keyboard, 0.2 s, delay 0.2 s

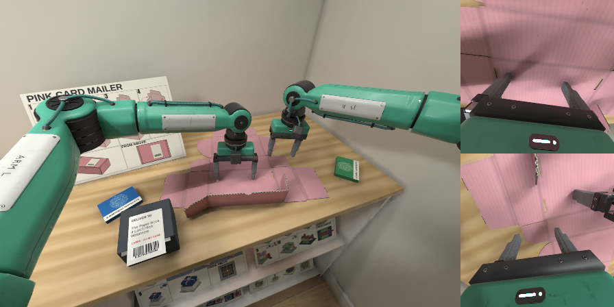R 180 423 509, -8 100 -2, -100 -8 -4, 73. L 17 471 445, 0 99 -14, 100 0 0, 110. Base. Camera 487, 0 64 77, 100 0 0

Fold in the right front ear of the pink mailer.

R> a7 r12 w43 e1 l1 z37 L> f2 s2 i8
